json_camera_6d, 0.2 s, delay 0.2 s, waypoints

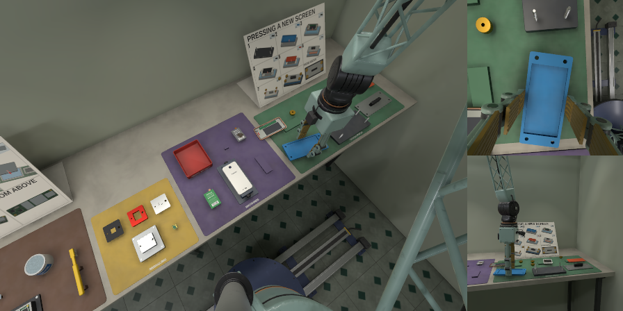R 293 -47 822, 0 46 89, 34 84 -43, 75. Base. Camera 742, 0 -46 -89
{"arm": {"position": [0.293, -0.047, 0.822], "rotation": [0.941, -0.298, 0.158, 0.338, 0.835, -0.434], "gripper": 0.075}, "base": [0.000, 0.000, 0.000]}

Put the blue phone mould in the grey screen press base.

{"arm": {"position": [0.299, -0.072, 0.784], "rotation": [0.936, -0.314, 0.158, 0.351, 0.830, -0.433], "gripper": 0.065}, "base": [0.001, 0.000, 0.000]}
